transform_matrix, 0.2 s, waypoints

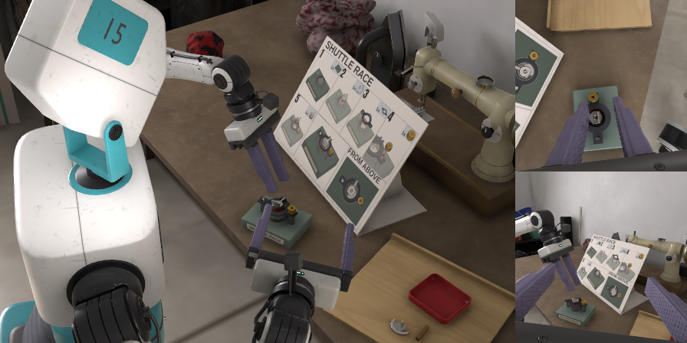R 390 -107 330, 43 90 -9, 89 -44 -14, 128. L 433 214 151, 30 -32 -90, -74 -67 0, 35. Camera 71 -966 1189, 20 75 -63, 97 -26 0
right matrix: 0.165 0.888 0.430 0.390 0.021 -0.439 0.898 -0.107 0.986 -0.139 -0.091 0.330; gripper: 0.128
left matrix: 0.607 -0.738 0.295 0.433 -0.667 -0.675 -0.317 0.214 0.433 -0.005 -0.901 0.151; gripper: 0.035

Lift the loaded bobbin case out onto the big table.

right matrix: 0.165 0.888 0.429 0.390 0.021 -0.439 0.898 -0.107 0.986 -0.139 -0.092 0.330
left matrix: 0.609 -0.740 0.285 0.432 -0.670 -0.673 -0.315 0.217 0.425 0.001 -0.905 0.145
